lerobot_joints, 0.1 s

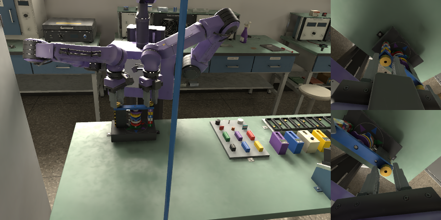R joints 115 38 90 126 79 111 -9, 331 -70 167, 0 0 -100, 88 -48 0, 33. L joints 159 28 55 131 -16 -76 139, 302 71 167, 0 1 -100, 72 -69 0, 33. Torso joints 620. Base. Camera 1267 162 698, -86 -2 -51, -6 100 5
{"right_j1.pos": 115.2, "right_j2.pos": 38.2, "right_j3.pos": 89.6, "right_j4.pos": 126.3, "right_j5.pos": 79.1, "right_j6.pos": 110.5, "right_j7.pos": -8.8, "right_grip.pos": 35, "left_j1.pos": 158.5, "left_j2.pos": 27.8, "left_j3.pos": 55.2, "left_j4.pos": 131.2, "left_j5.pos": -16.1, "left_j6.pos": -76.4, "left_j7.pos": 138.8, "left_grip.pos": 35, "t1.pos": 620.2, "forward.pos": 0.0, "left.pos": 0.0, "turn_left.pos": 0.0}

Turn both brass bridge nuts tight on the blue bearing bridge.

{"right_j1.pos": 114.4, "right_j2.pos": 38.3, "right_j3.pos": 90.1, "right_j4.pos": 126.3, "right_j5.pos": 78.4, "right_j6.pos": 111.1, "right_j7.pos": 6.6, "right_grip.pos": 0, "left_j1.pos": 152.3, "left_j2.pos": 31.4, "left_j3.pos": 60.0, "left_j4.pos": 131.2, "left_j5.pos": -19.8, "left_j6.pos": -80.7, "left_j7.pos": 121.2, "left_grip.pos": 0, "t1.pos": 620.6, "forward.pos": 0.0, "left.pos": 0.0, "turn_left.pos": 0.0}
